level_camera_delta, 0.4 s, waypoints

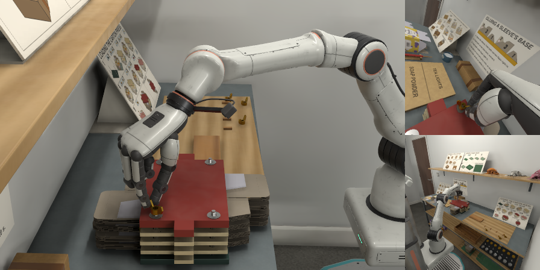R -105 610 997, -6 100 -8, -81 -9 -57, 0, tips 22 55 176, 24 76 178, 9 64 91, -14 60 82, -31 59 74. Base. Camera 759, 0 42 91, 100 -1 0

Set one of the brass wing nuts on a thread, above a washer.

R501501501500504500500t501506498i501493498m500500500r500500500l501500500 B500500500
